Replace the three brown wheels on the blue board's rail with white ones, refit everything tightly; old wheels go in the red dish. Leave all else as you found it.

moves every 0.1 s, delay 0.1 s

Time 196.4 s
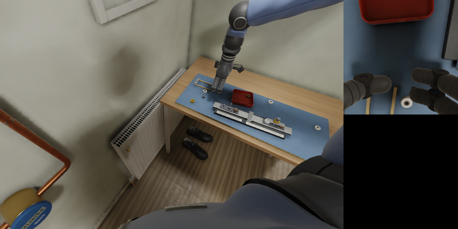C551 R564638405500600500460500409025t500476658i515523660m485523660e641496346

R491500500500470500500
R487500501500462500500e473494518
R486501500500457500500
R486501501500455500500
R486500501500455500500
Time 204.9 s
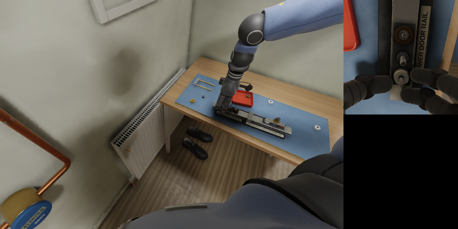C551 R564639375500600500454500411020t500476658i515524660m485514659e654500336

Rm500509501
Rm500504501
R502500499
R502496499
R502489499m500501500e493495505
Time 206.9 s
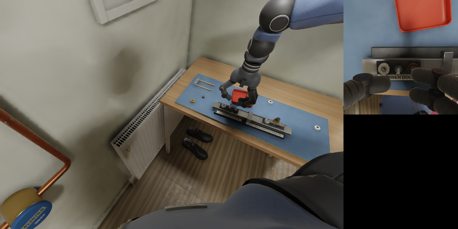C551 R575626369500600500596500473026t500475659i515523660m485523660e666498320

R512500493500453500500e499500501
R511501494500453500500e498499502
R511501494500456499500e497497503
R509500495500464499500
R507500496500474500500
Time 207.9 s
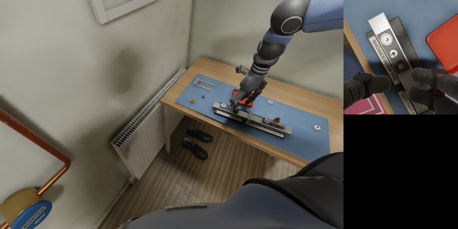C551 R580626366500600500584500555026t500475659i515523660m485523660e671502314

R502504499
R502512499
R502519499
R501523499
R501523499
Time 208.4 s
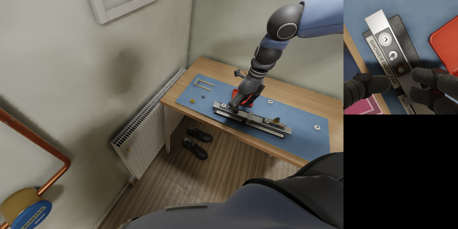C551 R580633366500600500584500554026t500475659i515523660m485523660e669503317

R502519499
R502513499
R502508499
R502504499
R502502499
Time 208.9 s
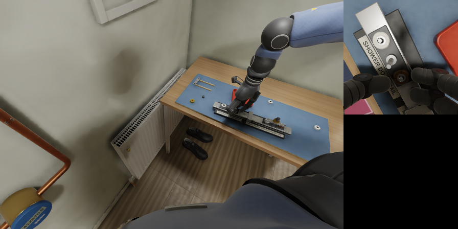C551 R580639366500600500584500554026t500475659i515523660m485523660e669505320

hold
Rt500505500i500495500m500496500
Rm500495500
Rt500505500i500495500m500495500
Rt500503500i500495500m500495500
Rt500499500i500498500m500495500
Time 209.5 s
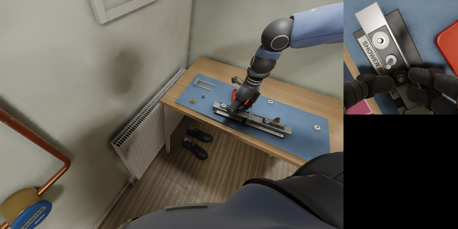C551 R580639366500600500584500554016t500480659i515519661m485518660e669505320

Ri500500499m500495500
Rt500498499m500495500
Rt500499500m500495500
Rm500495500
Rm500495500
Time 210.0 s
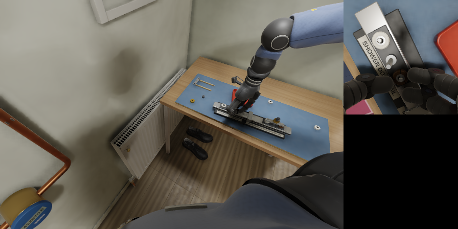C551 R580639366500600500584500554014t500478659i515518660m485511660e669505320

Rt500503499i500499499m500500499
Rt500505498i500497499m500499499
Rt500506498i500496499m500499499
Rt500504499
hold
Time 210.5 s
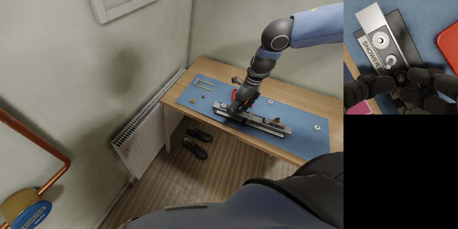C551 R580639366500600500584500554010t500481658i515518660m485508659e669505320

Ri500495499
Rt500504499m500499500
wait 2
R502500499
R502498499
R502494499i500494497
R502489499e493493507
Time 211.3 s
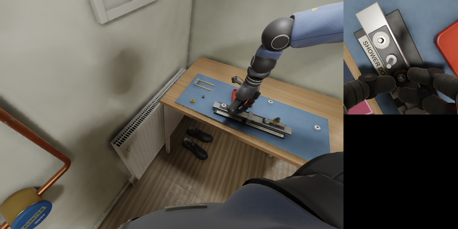C551 R580638365500600500584500554009t500481659i515518661m485507659e669505319

R502484499
R502479499
R502475501499503501500
R503474503499507501500
R507481508499517502500
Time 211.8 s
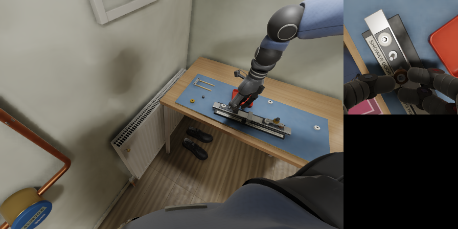C551 R580628366499600500585501552009t500481659i515518661m485507659e671503314

R511490514499528504500
R514497519498538506500e507514497
R516499522499545507500e509522496
R517500522500548507500e510524494
R517500522502548506500e511524493
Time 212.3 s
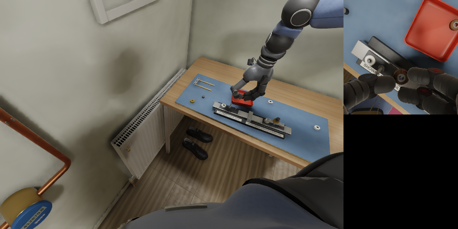C551 R585623375490599501599510492009t500481659i515518661m485507659e680516306

R516501521503548506500e509524494
R516502521504548506500e506520495
R515503521505548505500e502513500
R515506521506548503500e498499506
R515515521507548502500e492482513
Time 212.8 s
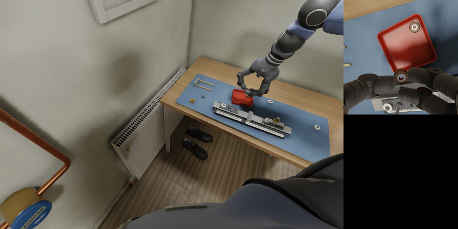C551 R592624388487597518555522419009t500481659i515518661m485507659e686534300

R514523521508546501500e485468523
R512525520508543500500
R511524518507540500500
R508516513505530500500
R505508507503519499500
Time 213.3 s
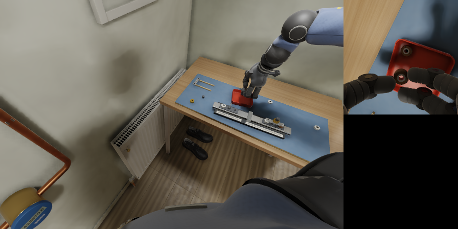C551 R599635399506594533482533408009t500481659i515518661m485507659e678519311

R503503502502509499500
R502501500
hold
hold
R502505499
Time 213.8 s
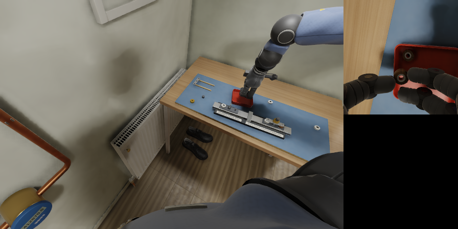C551 R599636401511593534471536411009t500481659i515518661m485507659e676516314

R502510499500499500500
R502514498
R502515498
R502513499
R502510499
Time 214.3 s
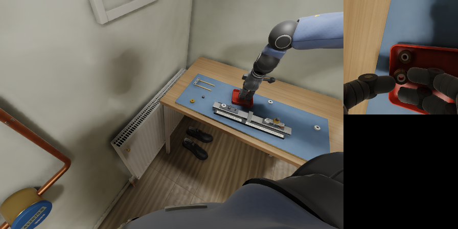C551 R599642401511593534472535411009t500481659i515518661m485507659e675517316

R502507498
R502504498t500503499i500495498
Rt500501499i500498499
Rt500499500i500501500m500501500
Rt500498500i500502500m500503500
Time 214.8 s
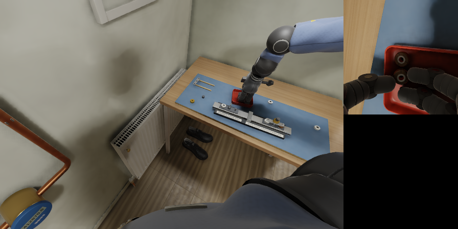C551 R599644400511593534472536411009t500481659i515518661m485507659e675518316

Rt500496500i500504500m500504500
Rt500496500i500505500m500513501
Ri500502500
Rm500509501
Rt500500499i500499499
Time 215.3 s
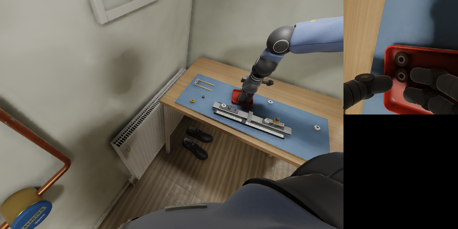C551 R599644401511593534472536411021t500477659i515522661m485518660e675518316

Rm500502500
hold
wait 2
R502496499
R502491499t500499500i500502500m500502500
R503487499500498501500e495495504
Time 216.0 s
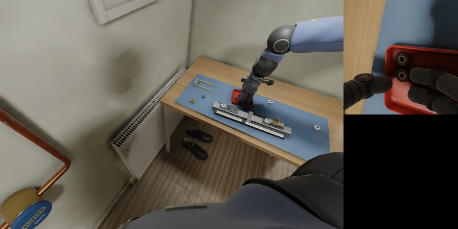C551 R599642400511593534472536411023t500477658i515522660m485522660e675517316

R506487498499496501500e501501498
R516491495497488501500e512515484
R525496493494479501500e520531474
R533499491492473500500e521545472
R537500489491470499500
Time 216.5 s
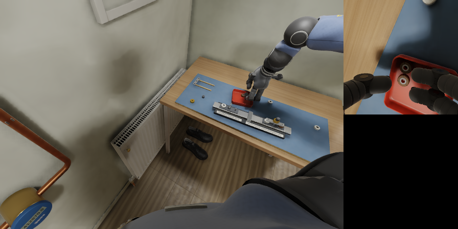C551 R609638398499596526504526404025t500476658i515523660m485523660e687538300

R537501488490468498500
R538500488490467497500
R538499488490466495500
R534500489490470494500
R528498490492478494500e493429516
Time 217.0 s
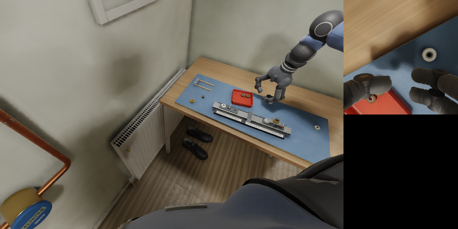C551 R623639393493599509555511417025t500476658i515524660m485523660e689554293

R525498488494483495500e493439513
R524497489497484497500e494451507
R524498488497485497500e495453505
R521500490498486497500e491440508
R517500492498488497500e489436510
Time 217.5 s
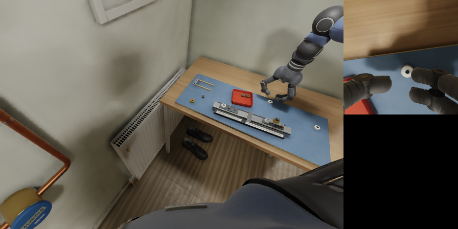C551 R633638390498600500577501436025t500476658i515524660m485523660e688538294

R511499493499492498500e490457510
R505501495e494484509
Re495491509
hold
hold
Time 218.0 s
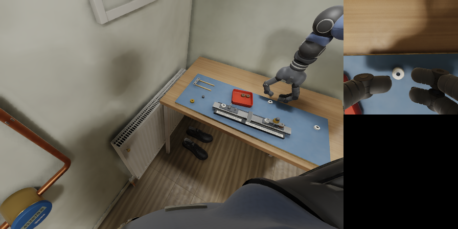C551 R635638389500600499582499442025t500476658i515524660m485523660e687529295

R501502496e495489509
R499504494e494484509
R498508493501500501500e492479510
R496511493e491479512
R497514495e490483516
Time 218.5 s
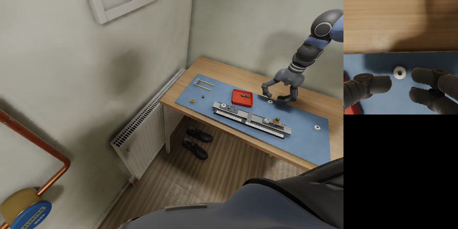C551 R633642387500600500582500442025t500476658i515524660m485523660e686523295

R500517497e492492516
R503516498e495499513
R503512498
R502507498
R502503498
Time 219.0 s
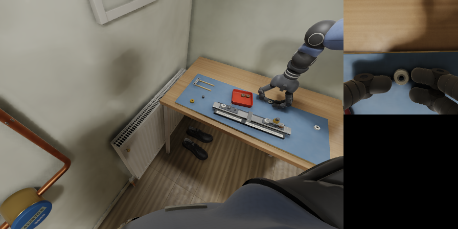C551 R633648387499600500582500442025t500476658i515524660m485523660e685523297

R502501497
hold
hold
Rt500504500i500497500m500497500
Rt500505500i500495500m500495500
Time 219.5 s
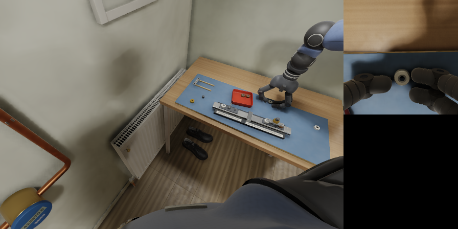C551 R633648387500600500582500442022t500478658i515522660m485522660e685523298

hold
Rt500503500i500495500m500495500
Rt500498500i500500501m500495500
Rm500495500
Ri500501500m500495500
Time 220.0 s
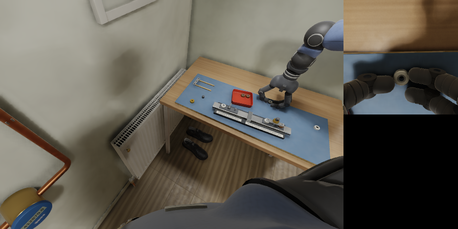C551 R633648387500600500582500442016t500479658i515520660m485515660e685523298

Rm500495500
Rm500495500
Rm500495500
Rm500495500
Rt500503500i500498500m500500499
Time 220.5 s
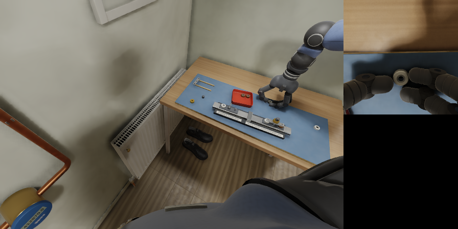C551 R633648387500600500582500442014t500478658i515520660m485508660e685523298

Rt500505499i500497499m500499499
Ri500496499
Rt500504499
Ri500496499m500499500
Rm500499500
Rt500503499i500495499
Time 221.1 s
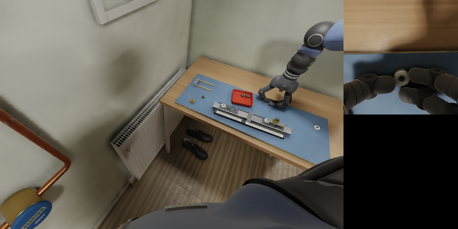C551 R633648387500600500582500442009t500482658i515519660m485507659e685523298

Rm500499500
hold
R503500498
R503497498
R502491498
R501483498e491479509
R496473496501497500500e486461508
R490465493500493500500
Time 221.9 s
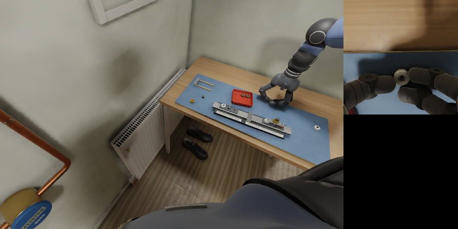C551 R632643387499600500582500442009t500482659i515519661m485506659e683515296

R478463488500485500500
R465467483500476501500
R453476479500469501500
R445487476500464500500
R441496475499461500500
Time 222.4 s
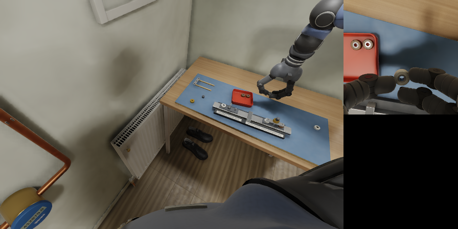C551 R614626380500600501598500479009t500482659i515519661m485506659e677500298

R440500474499460501500
R442502475499462501500
R448501477500466502500
R460501482500474502500
R475501488500483502500t500504499i500494498m500499500
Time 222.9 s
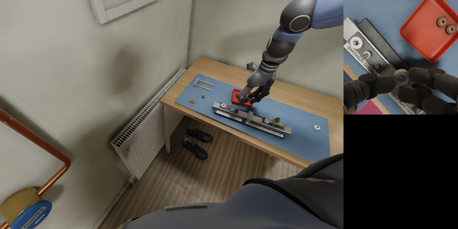C551 R585625367501600501590499544009t500482659i515519661m485506659e665487311

R488501494500490502500
R496502498
hold
hold
R502500499
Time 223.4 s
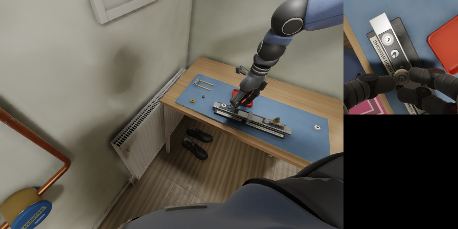C551 R579626365499600501584500555008t500482659i515519661m485506659e663486313

hold
R502502499
R502509499499500500500
R502516500
R502522500
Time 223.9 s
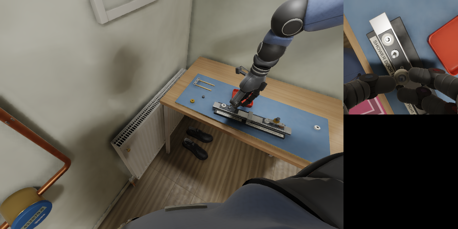C551 R579628366499600500584501555008t500482659i515519661m485506659e663488315

R502524499500501500500
R502521498
R502516498
R502510499
R502506499
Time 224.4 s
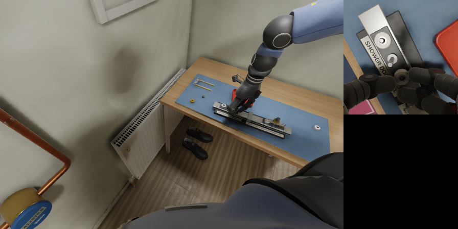C551 R579639365499600499584501554008t500482659i515519661m485506659e662492320

hold
hold
Rt500503498i500494497
Rt500502499i500497499
Rt500499500i500501500
Rt500498500i500502500m500502500
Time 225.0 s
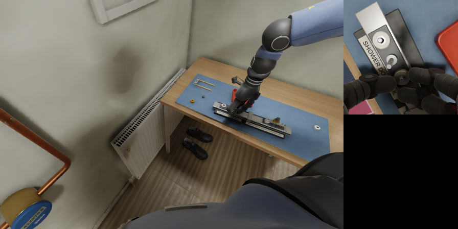C551 R580639365499600500584501554008t500482659i515519661m485506659e662492321

Rt500497500i500503500m500504500
Rt500496500i500504500m500505500
Rt500493500i500507500m500513501
Rt500496499i500506499m500514501
hold
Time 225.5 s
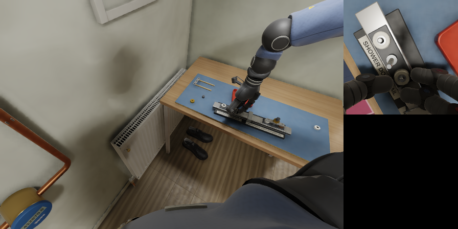C551 R580639365499600500584501554022t500476659i515525661m485514659e662492321

Ri500499499
Rt500501500i500496500
R501497499i500495500
R501493499i500497500
R502484499
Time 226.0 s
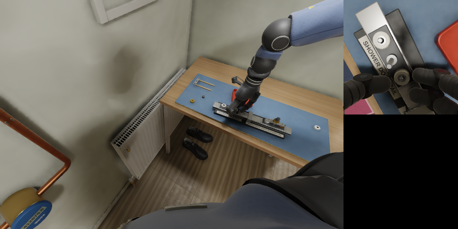C551 R579638365499600500584501554025t500476659i515524660m485523660e662491320

R502475499e493487499
R501473500500502500500e492486499
R500477502500505500500e489485503
R498485507500513499500e484487512
R494493513500524500500e478489521
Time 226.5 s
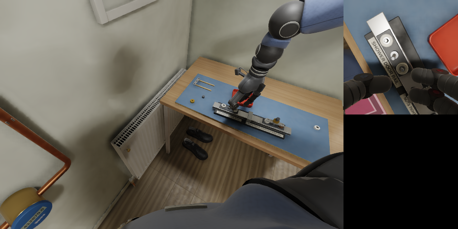C551 R579626367500600500589500546025t500476659i515523660m485523660e662487315

R490499518499535500500e475491528
R487500522500543500500
R485501524501547500500
R485501524501548501500
R486500523501548501500
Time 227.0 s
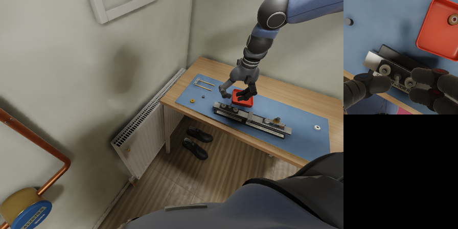C551 R571625378500600500596500471025t500476659i515523660m485523660e653484325

R486500524501548501500
R485501525500548501500e473502531
R485501525500548501500e473504531
R485500525501549500500e473504530
R485500524501548500500
